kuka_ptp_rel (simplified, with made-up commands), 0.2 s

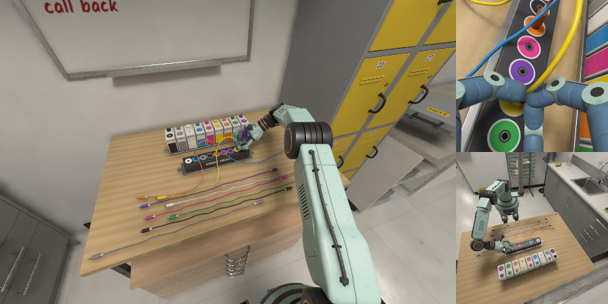R joints 22 61 48 53 87 -31, 636 -53 81, 8 80 -60, 100 -9 1, 2, tips 0 -15 132, 3 2 131, -7 6 131. Torso joints 291. Base. Camera 45 185 647, 68 -23 -70, -32 -95 0

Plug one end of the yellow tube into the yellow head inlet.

PTP_REL {A1 -0.01, A2 -1.94, A3 1.62, A4 -0.01, A5 0.10, A6 0.15}
GRIP(0.0)
SET_thumb({thumb_x 0.0, thumb_y 1.0, thumb_z -0.6})
SET_index({index_x -0.7, index_y -0.5, index_z -1.3})
SET_middle({middle_x 1.0, middle_y -0.6, middle_z -1.1})
